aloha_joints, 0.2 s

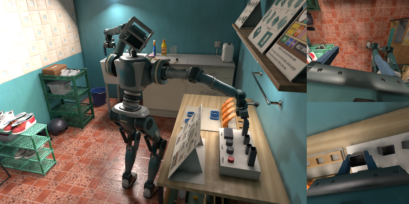R joints 65 120 -104 67 -67 44 17, 51 -823 143, 9 -33 -94, -97 -25 -1, 39. L joints 147 -11 110 101 35 78 106, 314 475 411, 0 0 -100, 0 -100 0, 110. Torso joints 392. Base. Camera -1259 -900 870, 78 45 -43, 49 -87 -3
[2.572, -0.183, 1.915, 1.767, 0.607, 1.369, 1.844, 1.00, 1.128, 2.103, -1.818, 1.164, -1.170, 0.773, 0.295, 0.36, 0.392, 0.000, 0.000, 0.000]

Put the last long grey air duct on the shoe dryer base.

[2.572, -0.184, 1.915, 1.767, 0.607, 1.370, 1.845, 1.00, 1.121, 2.104, -1.815, 1.169, -1.174, 0.769, 0.303, 0.00, 0.392, 0.000, 0.000, 0.000]
